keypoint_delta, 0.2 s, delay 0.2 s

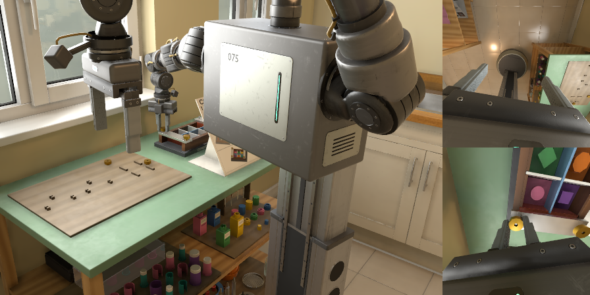R -231 611 1669, 0 100 -1, 95 0 -30, 26. L -164 241 631, 0 100 0, -62 0 79, 110. Base. Camera 693, 1 38 92, 100 -2 0

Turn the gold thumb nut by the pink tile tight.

R500500500533501523470501478 L500500501 B500500500
